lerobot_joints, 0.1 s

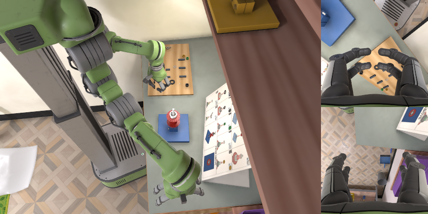R joints 75 -8 86 38 111 158 47, 192 -622 262, 0 0 -100, 98 -18 0, 126, tips 18 -74 147, 18 74 147, -18 74 147, -18 -74 147. L joints -48 -31 79 51 43 -123 27, 328 -81 114, 0 -1 -100, -44 90 -1, 14, tips 19 15 131, 18 -15 131, -18 -14 130, -18 14 130. Torso joints 794. Base. Camera 110 -768 1062, 16 51 -85, 92 -38 -5
{"right_j1.pos": 75.3, "right_j2.pos": -8.1, "right_j3.pos": 85.8, "right_j4.pos": 38.4, "right_j5.pos": 111.4, "right_j6.pos": 157.6, "right_j7.pos": 46.9, "right_grip.pos": 100, "right_thumb_x.pos": 18.4, "right_thumb_y.pos": -73.8, "right_thumb_z.pos": 146.7, "right_index_x.pos": 18.4, "right_index_y.pos": 73.7, "right_index_z.pos": 146.7, "right_middle_x.pos": -18.4, "right_middle_y.pos": 73.7, "right_middle_z.pos": 146.7, "right_ring_x.pos": -18.4, "right_ring_y.pos": -73.7, "right_ring_z.pos": 146.7, "left_j1.pos": -48.1, "left_j2.pos": -31.2, "left_j3.pos": 79.4, "left_j4.pos": 51.4, "left_j5.pos": 42.8, "left_j6.pos": -123.0, "left_j7.pos": 26.8, "left_grip.pos": 11, "left_thumb_x.pos": 18.7, "left_thumb_y.pos": 14.7, "left_thumb_z.pos": 130.8, "left_index_x.pos": 18.4, "left_index_y.pos": -15.0, "left_index_z.pos": 131.1, "left_middle_x.pos": -18.4, "left_middle_y.pos": -14.4, "left_middle_z.pos": 130.4, "left_ring_x.pos": -18.4, "left_ring_y.pos": 14.4, "left_ring_z.pos": 130.4, "t1.pos": 793.5, "forward.pos": 0.0, "left.pos": 0.0, "turn_left.pos": 0.0}

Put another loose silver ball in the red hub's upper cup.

{"right_j1.pos": 75.3, "right_j2.pos": -8.1, "right_j3.pos": 85.8, "right_j4.pos": 38.5, "right_j5.pos": 111.5, "right_j6.pos": 157.6, "right_j7.pos": 46.9, "right_grip.pos": 100, "right_thumb_x.pos": 18.4, "right_thumb_y.pos": -73.8, "right_thumb_z.pos": 146.7, "right_index_x.pos": 18.4, "right_index_y.pos": 73.6, "right_index_z.pos": 146.7, "right_middle_x.pos": -18.4, "right_middle_y.pos": 73.6, "right_middle_z.pos": 146.7, "right_ring_x.pos": -18.4, "right_ring_y.pos": -73.6, "right_ring_z.pos": 146.7, "left_j1.pos": -41.3, "left_j2.pos": -40.1, "left_j3.pos": 77.4, "left_j4.pos": 57.4, "left_j5.pos": 38.5, "left_j6.pos": -116.2, "left_j7.pos": 28.3, "left_grip.pos": 11, "left_thumb_x.pos": 18.7, "left_thumb_y.pos": 15.1, "left_thumb_z.pos": 130.8, "left_index_x.pos": 18.4, "left_index_y.pos": -15.0, "left_index_z.pos": 131.0, "left_middle_x.pos": -18.4, "left_middle_y.pos": -14.5, "left_middle_z.pos": 130.3, "left_ring_x.pos": -18.4, "left_ring_y.pos": 14.5, "left_ring_z.pos": 130.3, "t1.pos": 793.5, "forward.pos": 0.0, "left.pos": 0.0, "turn_left.pos": 0.0}
